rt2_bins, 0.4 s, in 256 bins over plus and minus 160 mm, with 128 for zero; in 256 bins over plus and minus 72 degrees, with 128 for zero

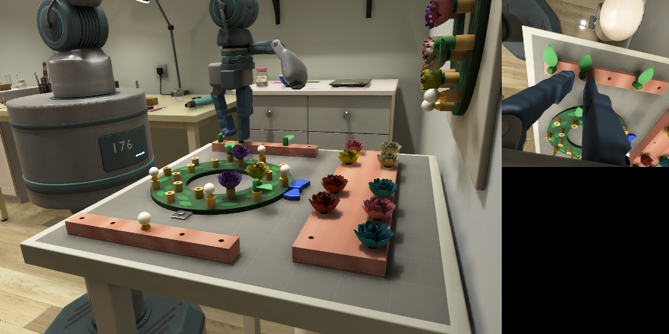R 497 36 843, 0 0 -100, 100 8 0, 20. Camera 942 -617 1024, -52 80 -31, 84 53 -5

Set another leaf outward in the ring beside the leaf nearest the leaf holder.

0 126 128 120 128 128 128 199
